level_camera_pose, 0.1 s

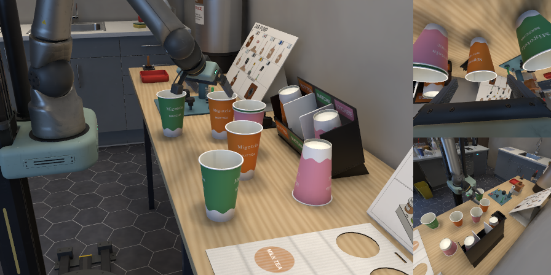R 14 337 1154, 37 70 61, -85 -1 53, 108. Camera 502, 0 39 92, 100 0 0
R504584538537570561415499553108

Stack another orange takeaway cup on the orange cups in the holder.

R504586537540567563416500554108
